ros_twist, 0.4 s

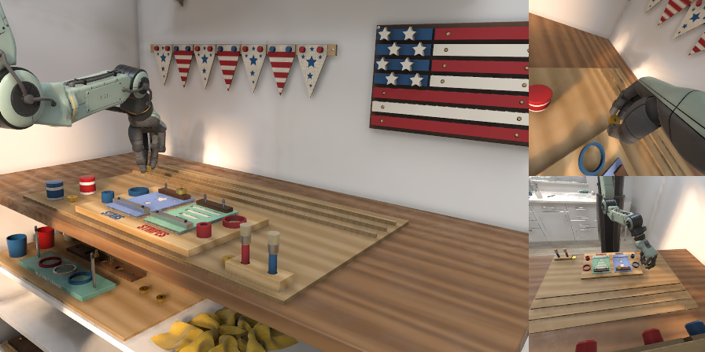R 480 429 91, 2 3 -100, 54 84 3, 19, tips 20 37 148, 31 74 149, 8 76 149, -13 52 67. Base. Camera 192 -825 380, 45 86 -24, 89 -45 2

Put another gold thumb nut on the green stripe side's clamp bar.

twist: {linear: {x: 0.047, y: -0.136, z: 0.010}, angular: {x: 0.01, y: 0.01, z: 0.91}}
gripper: {position: 0.004}
thumb: {thumb_x: 0.000, thumb_y: 0.000, thumb_z: 0.000}
index: {index_x: 0.000, index_y: 0.000, index_z: 0.000}
middle: {middle_x: 0.000, middle_y: 0.000, middle_z: 0.000}
ring: {ring_x: 0.000, ring_y: 0.000, ring_z: 0.000}
cmd_vel: {linear: {x: 0.000, y: 0.000}, angular: {z: 0.000}}
